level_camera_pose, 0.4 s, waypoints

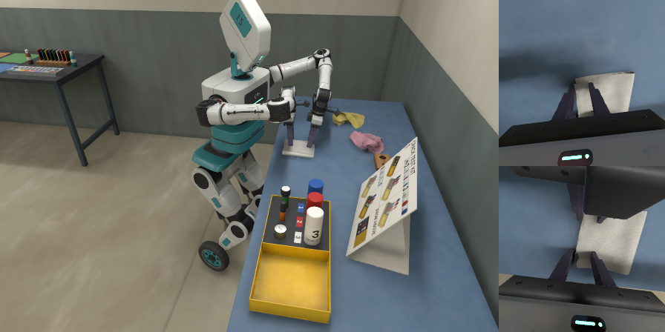R 199 872 1483, 10 99 -2, -20 0 -98, 44. L 289 872 1460, -16 99 2, -18 -1 -98, 34. Base. Camera 888, -1 57 82, 100 1 0
R550718621510599498480500402044 L572718615484599502482499402034 B500500500

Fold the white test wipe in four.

R550719621510599499480501402032 L572719615484599503482500402034
